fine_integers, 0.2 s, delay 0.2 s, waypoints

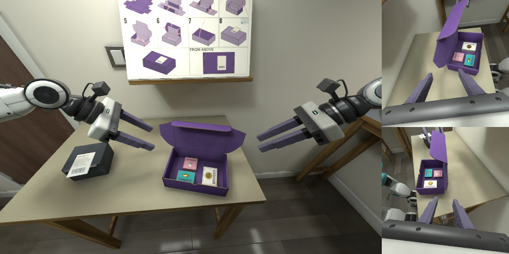R 475 -178 147, 5 66 -75, 98 -17 -9, 45. L 447 207 141, 33 -57 -75, -91 -41 -9, 77. Base. Camera 153 13 459, 75 12 -65, 15 -99 0
47533,-17767,14714,-19605,-15997,-6603,4471,44698,20718,14137,22295,-14906,9020,7745,0,0,0

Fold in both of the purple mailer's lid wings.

47563,-17773,14696,-19609,-16002,-6594,4471,46439,22090,14457,20252,-16669,9671,7744,-28,-13,2
